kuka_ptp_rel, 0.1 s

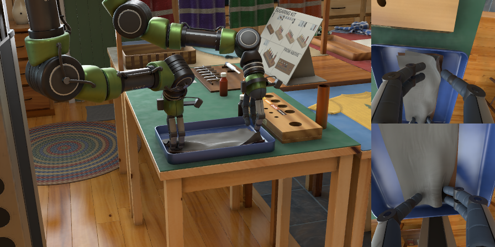R joints -32 -5 91 37 -71 109, 368 33 829, 0 -1 -100, 10 -99 1, 42, tips 0 -30 145, 12 28 147, -12 30 147. L joints -13 25 58 39 -73 101, 607 33 867, 0 1 -100, 10 -99 -1, 30, tips 0 24 145, 12 -23 147, -12 -23 146. Torso joints 748. Base. Camera 256 -1268 1389, 10 93 -36, 99 -12 -3

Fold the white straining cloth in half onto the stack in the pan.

R: PTP_REL {A1 0.05, A2 -0.09, A3 0.63, A4 -0.10, A5 -0.47, A6 0.31}
R: GRIP(46.5)
L: GRIP(30.1)
